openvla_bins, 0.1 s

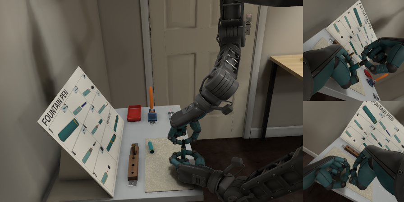R 98 136 793, 1 89 45, -100 2 -2, 1, tips 16 35 107, 19 56 108, 7 45 62, -10 43 56. L 98 165 816, -19 -43 88, 98 -14 14, 3, tips 18 -33 106, 19 -58 108, 6 -45 63, -10 -43 56. Base. Camera 559, -6 -90 -44

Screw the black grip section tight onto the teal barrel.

128 128 128 130 166 146 1 128 128 128 128 128 128 128 128 128 128 128 128 128 128 128 128 128 128 0 128 128 128 128 128 128 128 128 128 128 128 128 128 128 128
